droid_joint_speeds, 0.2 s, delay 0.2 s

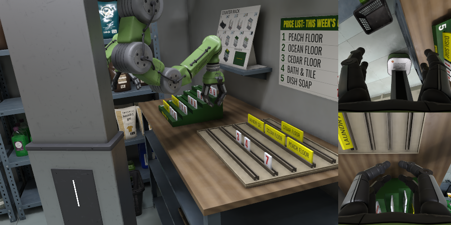R joints 34 -21 62 72 120 149 -29, 395 -401 132, 1 1 -100, -43 90 1, 16, tips 19 -16 146, 18 16 146, -18 16 147, -18 -16 146. L joints -10 45 2 63 55 -142 155, 639 102 167, 0 0 -100, 0 -100 0, 126, tips 18 74 147, 18 -74 147, -18 -74 147, -18 74 147. Torso joints 793. Base. Camera -842 -469 503, 93 21 -31, 19 -98 -9

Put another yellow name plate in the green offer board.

[0.57, 0.31, -0.13, -0.27, 0.16, -0.20, -0.39, 0.87, 0.000, 0.000, 0.000, 0.000, 0.000, 0.000, 0.000, 0.000, 0.000, 0.000, 0.000, 0.000, 0.00, 0.00, 0.00, 0.00, 0.00, 0.00, 0.00, 0.00, 0.000, 0.000, 0.000, 0.000, 0.000, 0.000, 0.000, 0.000, 0.000, 0.000, 0.000, 0.000, 0.000, 0.000, 0.000, 0.00]
